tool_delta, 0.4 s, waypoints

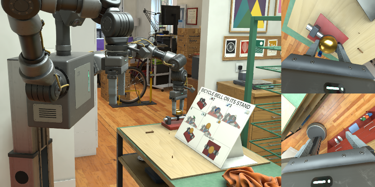R -66 224 985, 0 100 0, -14 0 -99, 110. L 222 512 1875, 0 100 0, -68 0 -74, 58. Base. Camera 1477, 0 22 98, 100 -2 0

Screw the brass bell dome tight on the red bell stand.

R500501500 L500500499500500519495 B500500500
